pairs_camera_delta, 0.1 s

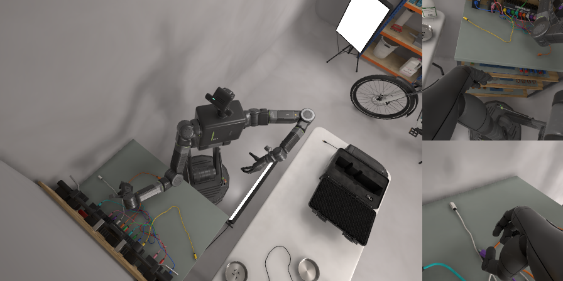R -593 327 1624, -60 37 70, 2 -88 48, 10, tips 17 29 106, 17 65 108, 6 44 74, -10 40 66, -21 39 60. L 232 137 1638, -65 -15 75, 46 -86 23, 96, tips 15 12 123, 21 -106 124, 4 -106 125, -13 -107 122, -28 -104 102. Base. Camera 1720, 13 -47 -87

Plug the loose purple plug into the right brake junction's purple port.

R: position x=+13 y=+24 z=+8 rotation rx=-1.4 ry=+4.3 rz=+11.0 grip=-1 thumb thumb_x=+0 thumb_y=-1 thumb_z=+0 index index_x=+0 index_y=+0 index_z=+0 middle middle_x=+0 middle_y=+0 middle_z=+0 ring ring_x=+0 ring_y=+0 ring_z=+0 little little_x=+0 little_y=+0 little_z=+0 | L: position x=+0 y=+0 z=+0 | base forward=+0 left=+0 turn_left=+0.0
